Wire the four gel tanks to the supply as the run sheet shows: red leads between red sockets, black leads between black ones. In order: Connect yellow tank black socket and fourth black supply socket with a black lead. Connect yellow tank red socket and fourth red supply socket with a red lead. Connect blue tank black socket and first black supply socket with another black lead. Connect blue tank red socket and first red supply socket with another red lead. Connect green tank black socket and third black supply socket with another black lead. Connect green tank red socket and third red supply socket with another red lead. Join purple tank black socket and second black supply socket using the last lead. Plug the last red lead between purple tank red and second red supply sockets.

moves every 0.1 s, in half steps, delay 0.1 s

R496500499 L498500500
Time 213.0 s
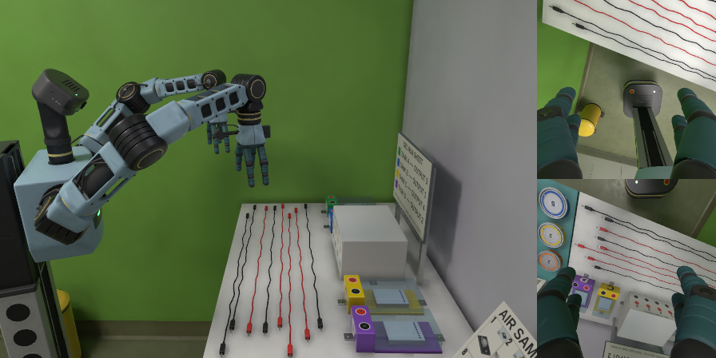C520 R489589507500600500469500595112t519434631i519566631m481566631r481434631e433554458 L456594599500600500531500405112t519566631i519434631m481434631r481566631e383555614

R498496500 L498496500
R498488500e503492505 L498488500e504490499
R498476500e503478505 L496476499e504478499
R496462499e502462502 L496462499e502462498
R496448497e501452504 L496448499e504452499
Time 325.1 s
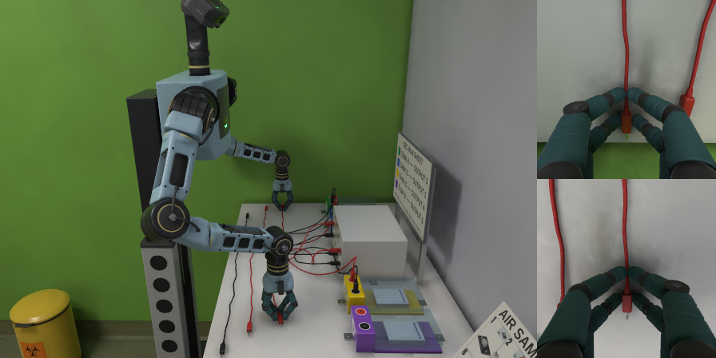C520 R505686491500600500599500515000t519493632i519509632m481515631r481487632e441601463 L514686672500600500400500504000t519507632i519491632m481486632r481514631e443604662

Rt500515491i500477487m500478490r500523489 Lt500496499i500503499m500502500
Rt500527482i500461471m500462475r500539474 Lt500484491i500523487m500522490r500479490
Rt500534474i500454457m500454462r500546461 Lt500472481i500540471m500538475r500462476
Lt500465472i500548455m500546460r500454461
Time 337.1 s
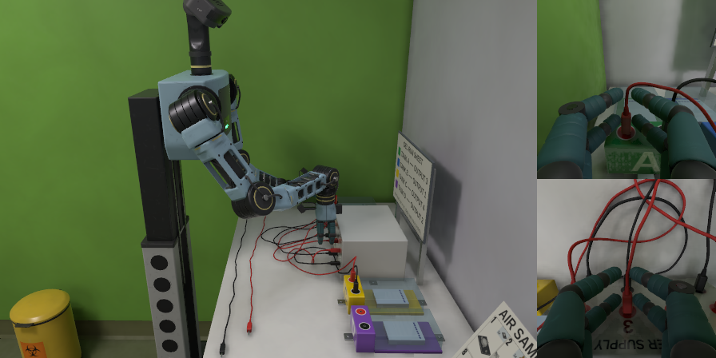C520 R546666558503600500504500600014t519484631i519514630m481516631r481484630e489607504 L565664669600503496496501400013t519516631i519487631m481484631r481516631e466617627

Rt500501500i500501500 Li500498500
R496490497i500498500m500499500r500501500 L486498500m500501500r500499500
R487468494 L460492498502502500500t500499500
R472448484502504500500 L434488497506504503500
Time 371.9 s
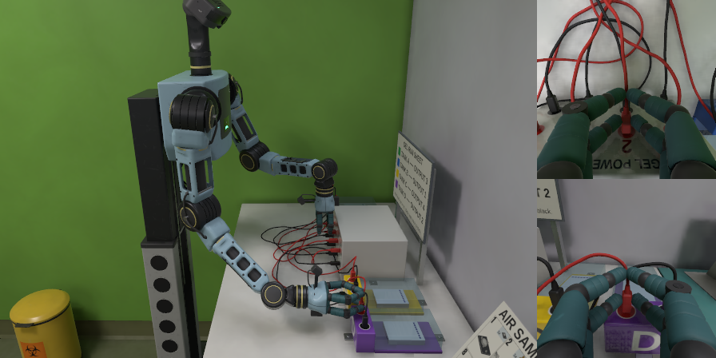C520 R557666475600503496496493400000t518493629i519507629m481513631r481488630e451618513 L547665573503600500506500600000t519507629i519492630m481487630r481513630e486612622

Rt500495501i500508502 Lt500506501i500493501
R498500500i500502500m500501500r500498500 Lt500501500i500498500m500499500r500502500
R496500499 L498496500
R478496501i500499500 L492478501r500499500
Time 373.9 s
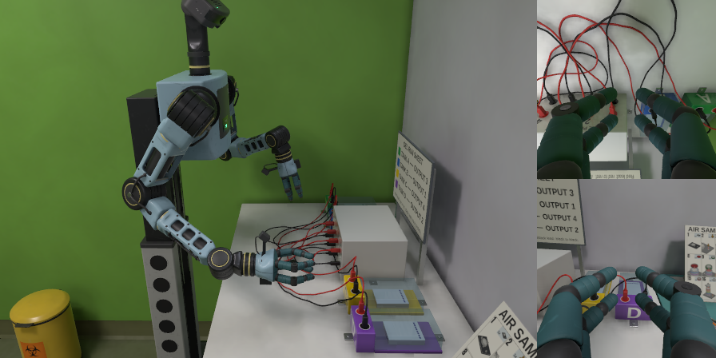C520 R524642477600503496496493400020t518482631i519518631m481518631r481481631e414604518 L523641600528596499506499600020t519518631i519482631m481482631r481518631e459611654

hold
hold
hold
hold
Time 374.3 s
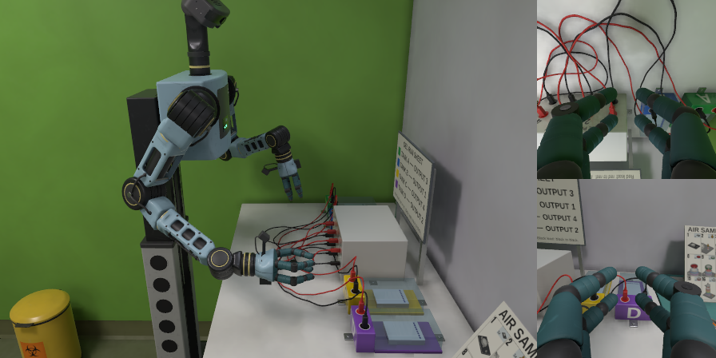C520 R524642477600503496496493400020t518482631i519518631m481518631r481481631e414604518 L523641600528596499506499600020t519518631i519482631m481482631r481518631e459611654

hold
hold
hold
hold
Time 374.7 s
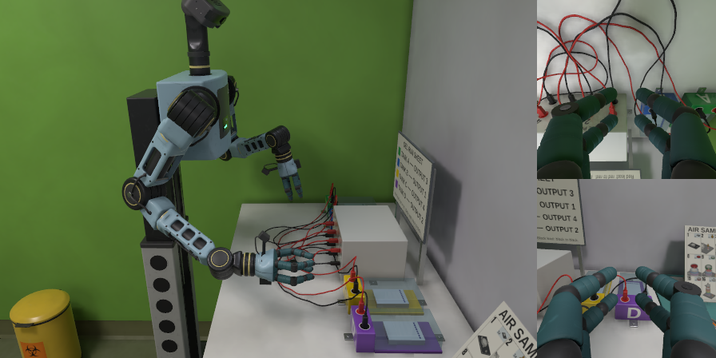C520 R524642477600503496496493400020t518482631i519518631m481518631r481481631e414604518 L523642600528596499506499600020t519518631i519482631m481482631r481518631e459611654

done
